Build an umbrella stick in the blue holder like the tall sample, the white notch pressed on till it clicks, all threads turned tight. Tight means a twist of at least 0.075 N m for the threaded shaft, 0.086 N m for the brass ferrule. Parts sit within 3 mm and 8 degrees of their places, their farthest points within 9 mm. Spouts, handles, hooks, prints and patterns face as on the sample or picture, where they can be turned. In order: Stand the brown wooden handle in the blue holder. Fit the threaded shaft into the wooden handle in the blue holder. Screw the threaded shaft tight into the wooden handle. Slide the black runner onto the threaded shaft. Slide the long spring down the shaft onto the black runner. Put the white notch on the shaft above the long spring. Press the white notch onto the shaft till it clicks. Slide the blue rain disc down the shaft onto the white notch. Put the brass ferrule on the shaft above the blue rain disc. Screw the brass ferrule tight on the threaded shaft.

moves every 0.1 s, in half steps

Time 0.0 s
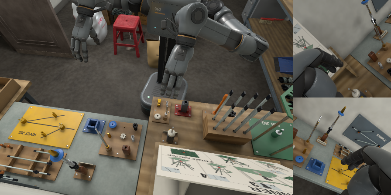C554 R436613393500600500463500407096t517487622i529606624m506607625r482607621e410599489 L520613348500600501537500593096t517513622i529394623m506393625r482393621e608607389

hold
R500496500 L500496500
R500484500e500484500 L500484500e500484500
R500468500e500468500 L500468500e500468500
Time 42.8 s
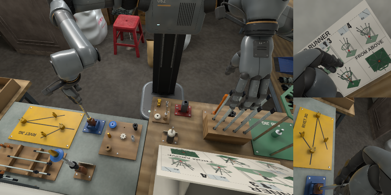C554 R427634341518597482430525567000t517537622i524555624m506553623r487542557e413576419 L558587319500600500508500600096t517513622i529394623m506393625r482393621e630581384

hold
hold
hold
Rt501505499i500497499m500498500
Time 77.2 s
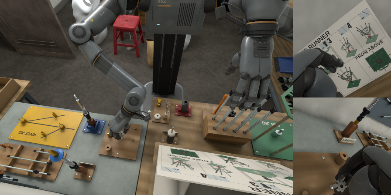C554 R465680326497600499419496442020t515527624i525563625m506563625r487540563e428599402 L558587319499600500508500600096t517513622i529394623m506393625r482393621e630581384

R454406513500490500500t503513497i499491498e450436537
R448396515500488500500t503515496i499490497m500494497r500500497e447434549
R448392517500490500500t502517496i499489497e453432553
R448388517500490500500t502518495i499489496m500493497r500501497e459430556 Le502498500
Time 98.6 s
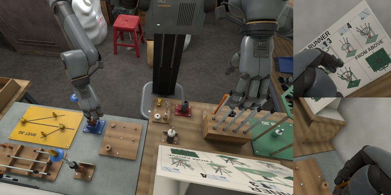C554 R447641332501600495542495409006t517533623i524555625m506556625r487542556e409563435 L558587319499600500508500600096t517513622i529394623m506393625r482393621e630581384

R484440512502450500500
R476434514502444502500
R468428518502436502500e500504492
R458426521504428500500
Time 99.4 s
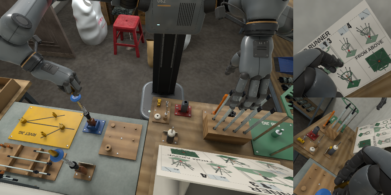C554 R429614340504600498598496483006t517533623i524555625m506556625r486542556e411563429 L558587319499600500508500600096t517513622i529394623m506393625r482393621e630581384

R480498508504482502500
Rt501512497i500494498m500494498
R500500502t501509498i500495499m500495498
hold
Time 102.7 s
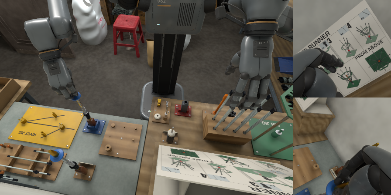C554 R427621342499600506524506403006t517532624i524554625m506556624r486542556e408559450 L558587319499600501508500600096t517513622i529394623m506393625r482393621e630581384

R502500498512586500500
R500500498516594498500
R498502498516604496500
R496502498516608494500
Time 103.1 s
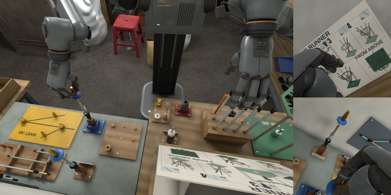C554 R427621342508599514453516413007t517531624i524554625m506556624r486542556e408560446 L558587319500600500508500600096t517513622i529394623m506393625r482393621e630581384

R496502500514610490500e505510440
R496502502510610488500
R498502504508610490500
R500502506506610492500
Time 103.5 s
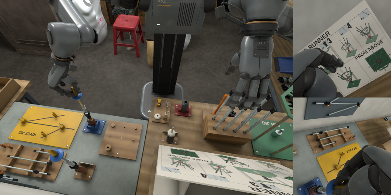C554 R427621342524597505406525477008t518531624i524553624m506556624r486542556e409563434 L558587319500600500508500600096t517513622i529394623m506393625r482393621e630581384

R502502504504610496500t500515495i500495498
R504502504502610498500e517506446
R506502504502608498500
R504502504502596496500
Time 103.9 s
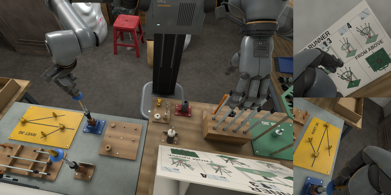C554 R427621343520597485419525553008t517530624i524553624m506556624r486542556e412565424 L558587319500600500508500600096t517513622i529394623m506393625r482393621e630581384

R504502504502576496500
R502500502502544498500t501516495i500497499m500495498
hold
Rt501514496m500496499
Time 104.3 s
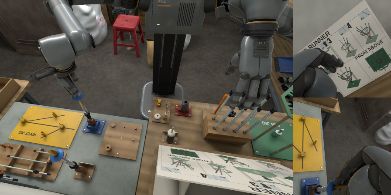C554 R427621343516597481437525573008t517531624i524554624m506556624r486542556e414566420 L558587319499600500508500600096t517513622i529394623m506393625r482393621e630581384

Rt500512496i500498499m500496499
R502502500
hold
Rt500506499i500498500m500498500
Rt500500501i500499500m500499500
Rt500499500i500501500m500501500
Rt500499500i500502500m500502500
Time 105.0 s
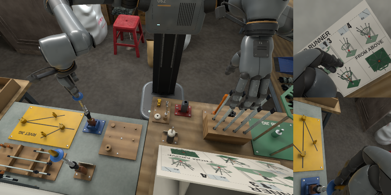C554 R428621343517597481437525573010t517529624i524554625m506557625r486542556e414566420 L558587319499600500508500600096t517513622i529394623m506393625r482393621e630581384

R498500500498480500500t500498499i500503500m500503500
R498500498498448500500t500498500i500503500m500504500
R496498496500420500500t500495500i501510500m500508500r500499504
R496498496500400502500t500497500r500499505e488488538
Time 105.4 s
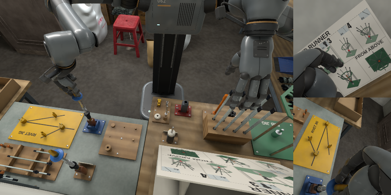C554 R427621342524597490411526538020t517526624i525561625m506563625r487542558e412565423 L558587319499600500508500600096t517513622i529394623m506393625r482393621e630581384

R498498494498390502500t500500499r500499505
R500496494498384502500t500502500r500499506
R498498494500384502500r500499505
R500498494500384500500r500499504
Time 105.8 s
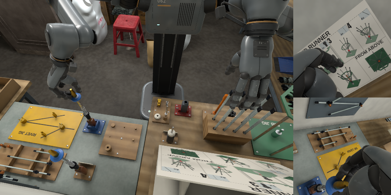C554 R427621342522597513414526456023t517527624i525566625m506566625r487540565e409563433 L558587319499600500508500600096t517513622i529394623m506393625r482393621e630581384

R502498496498384500500t500501500r500500502
R504498498498386500500
R504496498498386500500r500500501
R504498498498386500500
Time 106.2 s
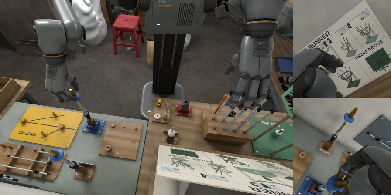C554 R427620342505596526479526406022t517527624i525566625m506566625r487540566e408562440 L558587319499600500508500600096t517513622i529394623m506393625r482393621e630581384

R504500498498386500500e502494498
R502500498500386500500
R504498500500386502500
R504500502498384502500
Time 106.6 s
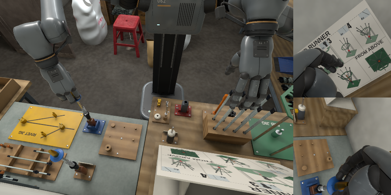C554 R427621342483596521558527423022t517527624i525566625m506566625r487540567e409562437 L558587319499600500508500600096t517513622i529394623m506393625r482393621e630581384

R504500502500384500500
R502500504500384502500
R502500504500384502500e513514450
R502500506500386502500
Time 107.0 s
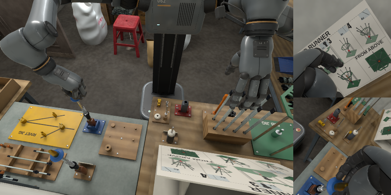C554 R428620342474597501596526497022t517527624i525566625m506566625r487540567e411566427 L558587319500600500508500600096t517513622i529394623m506393625r482393621e630581384

R500500506500384502500
R498502506500384502500e517514456
R496500504500384502500
R496500504500386504500e514504470
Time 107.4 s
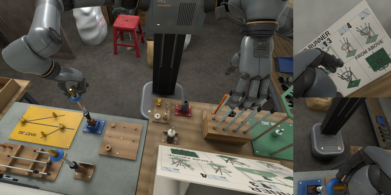C554 R428621342482597482572526565022t517527624i525566625m506566625r487540567e414569418 L558587319500600500508500600096t517513622i529394623m506393625r482393621e630581384

R496500504500386504500
R494500502500384504500
R496500502500392504500
R496500500500406502500e498494506
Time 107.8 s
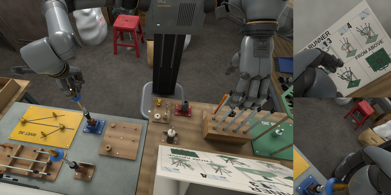C554 R427621342503597474490526596022t517527624i525566625m506566625r487540567e415570416 L558587319499600500508500600096t517513622i529394623m506393625r482393621e630581384

R496500500500434502500
R500500500500470502500
R500500500
hold
hold
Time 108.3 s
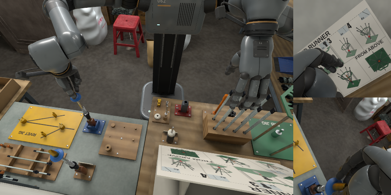C554 R427621342508597476469525592022t517527624i525566625m506566625r487540567e415569417 L558587319499600500508500600096t517513622i529394623m506393625r482393621e630581384

R500498498t500506500i500495500m500495500
R498498496500502500500
Rt500506500i500495500m500495500
Rt500506500i499495500m500495500
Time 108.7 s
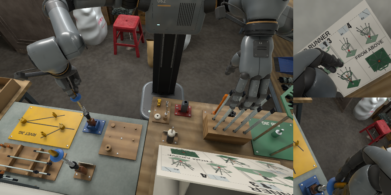C554 R427620341507597476470525592012t517532624i525561625m506561625r487540567e415569416 L558587319499600500508500600096t517513622i529394623m506393625r482393621e630581384

Rt500501500i499495500m500495500
Ri500500499m500495500
Rt500506498i500498499m500499499
R502500500500506500500t501512496i500496498m500498498r500500498
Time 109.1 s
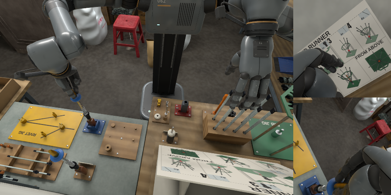C554 R427620341507597476471525592010t517533624i525560624m506559625r487540567e415569416 L558587319499600500508500600096t517513622i529394623m506393625r482393621e630581384

R502500500500534500500t501513496r500500497
R502500500500566498500i500495499m500496498
R504500500498592498500m500495498r500500497
R504500498500608500500r500500497
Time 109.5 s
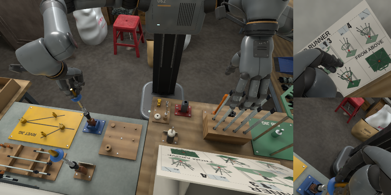C554 R427620341493597475523526594009t516534623i525559625m506560625r487540563e415569415 L558587319499600500508500600096t517513622i529394623m506393625r482393621e630581384

R504500498500614498500t502512496i500494498m500494497e496494508
R504500496500614498500t502513496i499493498m500493497r500500497
R502500496500616498500t503514496
R500498496500616498500r500500497
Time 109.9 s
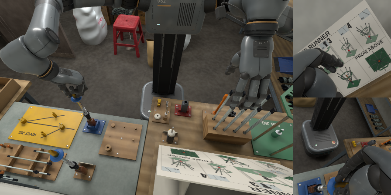C554 R427621341476597489587526542008t516535623i525559625m506560625r487540560e414569418 L558587319499600500508500600096t517513622i529394623m506393625r482393621e630581384

R500498496500614498500r500501498e483482546
R500498496500614500500r500501498
R498498496500616500500
R498500498498616500500
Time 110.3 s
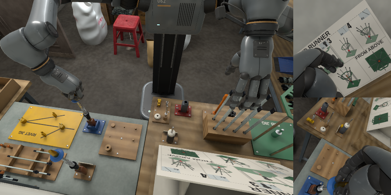C554 R427621341476596512587527459008t516535624i525559625m506560625r487541557e410565428 L558587319499600500508500600096t517513622i529394623m506393625r482393621e630581384

R496500498498614500500r500501499
R496498500498614498500
R496498500500614498500
R496500500500616500500
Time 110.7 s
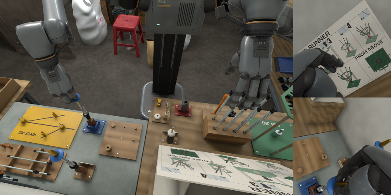C554 R427621341493596526525527407008t517535624i525559625m506560625r487542557e408562438 L558587319499600500508500600096t517513622i529394623m506393625r482393621e630581384

R496500500500614500500
R498500502500614498500e502490504
R496500502500616498500
R496500502500616498500
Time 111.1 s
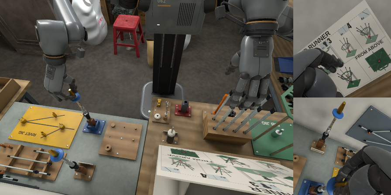C554 R427621341515597521444526421008t517535624i525559625m506560625r487542557e408561439 L558587319499600500508500600096t517513622i529394623m506393625r482393621e630581384

R498500504502616498500
R500500504502616498500
R500500504502616500500
R500502506502616500500
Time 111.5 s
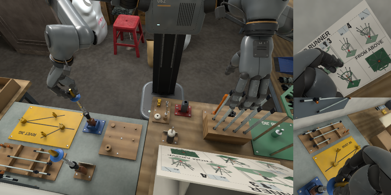C554 R426621341525597501404525493008t517535624i525559625m506560625r487542557e410563431 L558587319500600500508500600096t517513622i529394623m506393625r482393621e630581384

R502502506502616498500
R504500504502614496500e519504448
R504502504502602498500
R504502502502584498500
